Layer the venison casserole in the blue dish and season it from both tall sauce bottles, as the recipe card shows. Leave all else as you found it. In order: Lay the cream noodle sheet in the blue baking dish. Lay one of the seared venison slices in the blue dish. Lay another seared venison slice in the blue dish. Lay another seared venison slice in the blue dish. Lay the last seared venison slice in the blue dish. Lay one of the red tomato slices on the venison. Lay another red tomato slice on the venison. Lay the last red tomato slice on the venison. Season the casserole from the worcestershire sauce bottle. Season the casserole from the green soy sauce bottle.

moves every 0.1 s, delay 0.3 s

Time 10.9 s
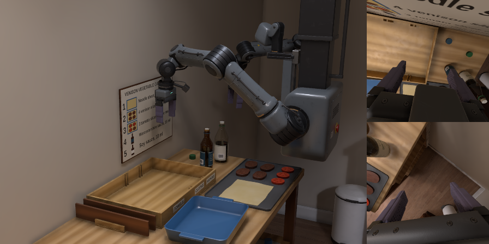C516 R563643829493600501469497595094e642568836 L480635735499600503547498588094e531564675

hold
R500499500 L500499500
R500496500e500496500 L500496500e500496500
R500492500e500492500 L500492500e500492500
R500489500e500488500 L500488500e500488500
R500486500e500485500 L500485500e500485500
R500481500e500482500 L500482500e500482500
R500478500e500480500 L500479500e501480501
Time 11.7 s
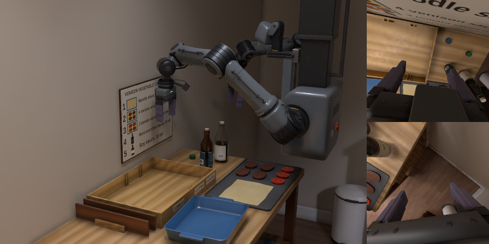C516 R563641829493600501469497595094e642566836 L480633735499600503547498588094e531563675

R500476500e500479499 L500475500e502478502
R500477500e500478499 L500476500e501479501
R500478500e500479499 L500479500e500479500
R500480500e500480500 L500481500e500480500
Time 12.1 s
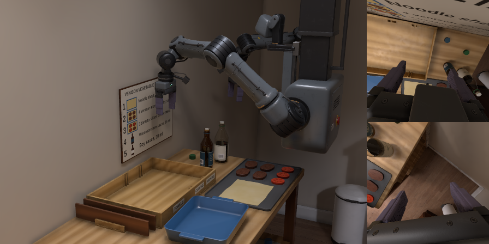C516 R563633829493600501469497595094e642559836 L480625735499600503547498588094e531555675

R500480500e500480500 L500480500e500480500
R500480500e500480500 L500480500e500480500
R500479500e500480500 L500479500e500480500
R500480500e500480500 L500481500e500480500
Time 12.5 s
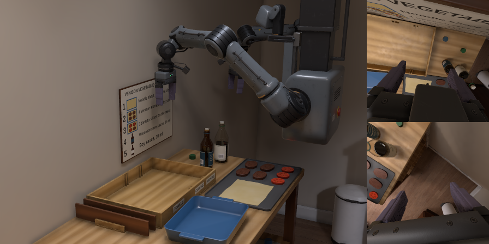C516 R563623829493600501469497595094e642549835 L480615735499600503547498588094e531546675

R500482500e500480500 L499482500e499481500
R500481500e500480500 L500480500e500480500
R500480500e500480500 L500480500e500480500
R500480500e500481501 L500480500e500480500
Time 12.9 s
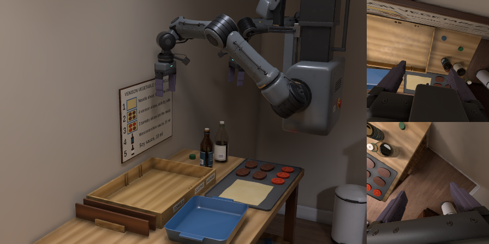C516 R563614829493600501469497595094e642540835 L480606735499600503547498588094e531537675

R500479500e500480500 L500480500e500480500
R500480500e500480500 L500479500e500480500
R500481500e500480500 L500480500e500480500
R500481500e500480500 L500481500e499480500
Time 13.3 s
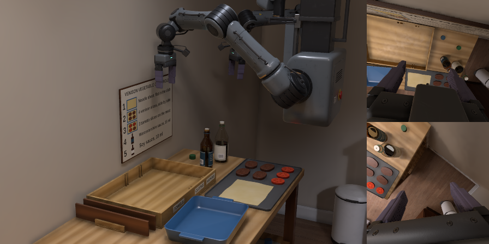C516 R563605829493600501469497595094e642532835 L480597735499600503547498588094e531528675

R500479500e500479500 L500480500e500480500
R500480500e500480500 L500480500e500480500
R500481500e500480500 L500481500e500480500
R500480500e500480500 L500480500e500480500
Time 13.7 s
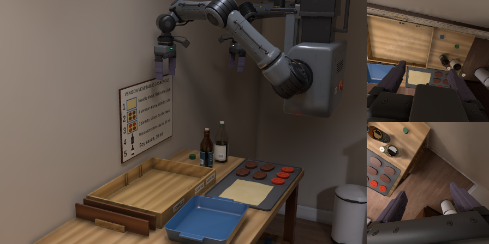C516 R563597829493600501469497595094e642523835 L480588735499600503547498588094e531519675

R500479500e500480500 L500479500e500480500
R500480500e500480500 L500480500e500480500
R500481500e500481500 L500481500e500480500
R500481500e500481500 L500481500e500480500
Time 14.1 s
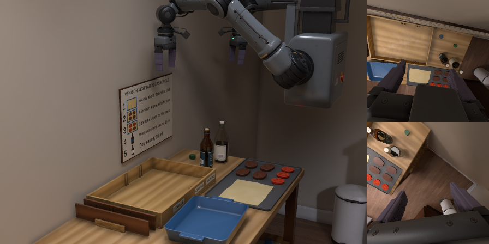C516 R563588829493600501469497595094e642514835 L480580735499600503547498588094e531510675

R500480500e500480500 L500480500e500480500
R500481500e500480500 L500481500e499480500
R500480500e500480500 L500480500e499480500
R500479500e500480500 L500479500e500480500
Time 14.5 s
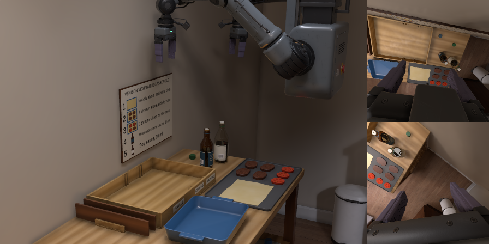C516 R563579829493600501469497595094e642505835 L480571735499600503547498588094e531501675

R500479500e500480500 L500479500e500480500
R500481500e500480500 L500480500e500480500
R500483500e499481501 L500483500e499480499
R500485500e499482502 L500486500e498481498
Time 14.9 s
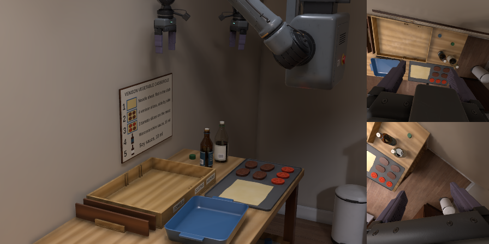C516 R563570829493600501469497595094e642496835 L480562735499600503547498588094e531493675

R500489500e500486501 L500490500e498487498
R500494500e500492500 L500493500e499493499
R500497500
hold
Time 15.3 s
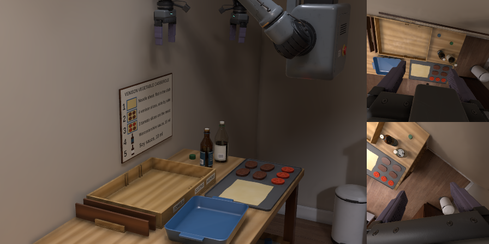C516 R563562829493600501469497595094e642488836 L480554735499600503547498588094e531484675

hold
hold
B497499500
B488498500
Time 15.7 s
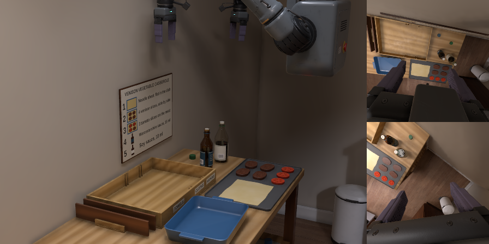C516 R563561829493600501469497595094e642486836 L480553735499600503547498588094e530482675

B475495500
B461492500
B450489500
B444488500
B442488500
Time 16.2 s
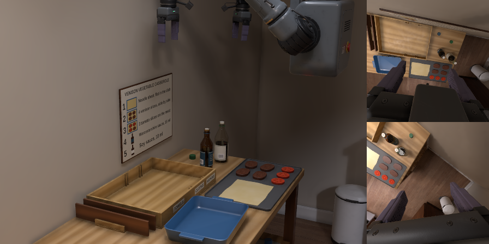C516 R568561828493600501469497595094e647486834 L485552734499600503547498588094e536482673

B443489501
B448490501
B457491500
B469493500
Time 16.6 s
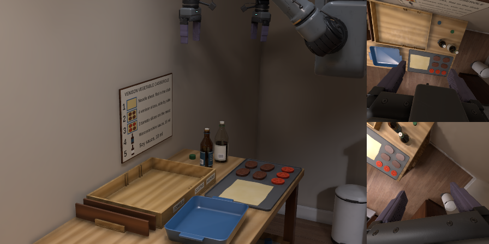C516 R591561822493600501469497595094e670486828 L508553727499600503547498588094e559482667

B483496500
hold
hold
hold
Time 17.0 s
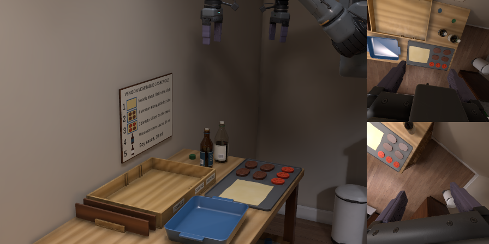C516 R612561816493600501469497595094e691486822 L529553722499600503547498588094e579482661

hold
hold
hold
L500501500
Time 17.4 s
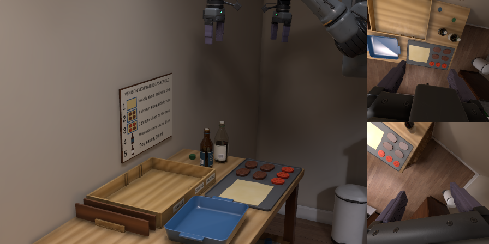C516 R611561816493600501469497595094e690486822 L529553722499600503547498588094e579482661

L501502502500502500500
L502505504501504499500
L504508506501506499500
L505511508502508499500e492508499
L506513510502510498500e490511498
L507515511503512498500e489512499
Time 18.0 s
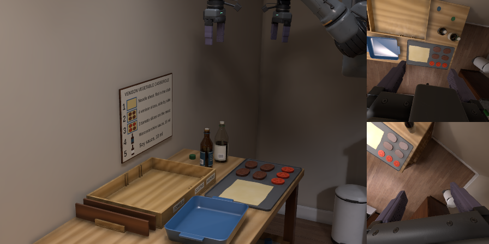C516 R611561816493600501469497595094e691486822 L529554722500600503549497587094e579483661

L509517514504514498500e489513498
L511518516504516498500e488515497
L512518517505518498500e486517497
L513519518507519498500e486519495
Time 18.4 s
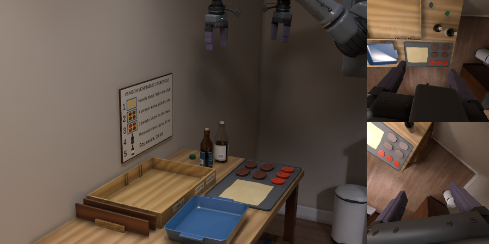C516 R611561816493600501469497595094e691486822 L532559727503600506562493578094e575487661

L515520520508520499500e486521494
L515518521510521499500e485524493
L516516522511521499500e485526492
L516514521512522501500e485528491
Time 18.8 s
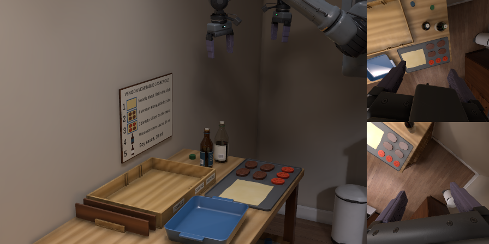C516 R611561816493600501469497595094e691486822 L537568734508599513580486558094e569494660

L516512522514522502500e485530490
L514509522516521503500e486532489
L513505522517521504500e488533488
L512500522518520506500e489535488
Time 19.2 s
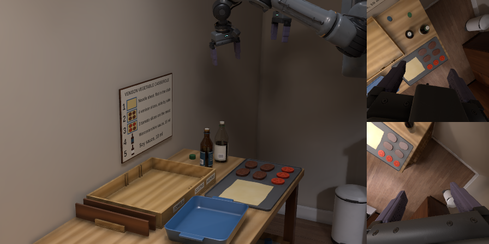C516 R612561816493600501469497595094e691486822 L544575743515596524594479526094e563505657

L511496522519519508500e491534489
L510492521519517509500e493534489
L509488521520515510500e495536491
L507483521521513512500e496537490
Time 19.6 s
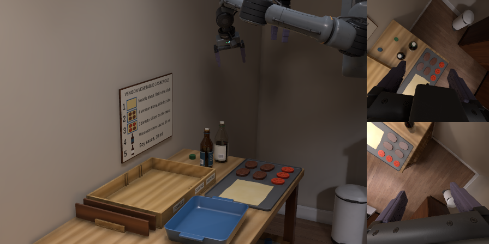C516 R612561816493600501469497595094e691486822 L550577753519588542598483490094e557520652

L505478520521512513500e497536493
L502473518521509514500e500536494
L498469514522506515500e501536493
L492467508522503516500e503537491
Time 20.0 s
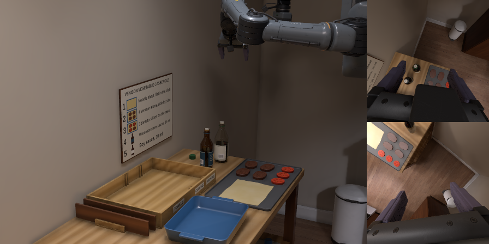C516 R612561816493600501469497595094e691486822 L554572763519576563593506465094e555535648

L486465502521500516500e505537492
L480467495520497516500e508540491
L475473489517494514500e510540490
L473485484514491511500e513542490
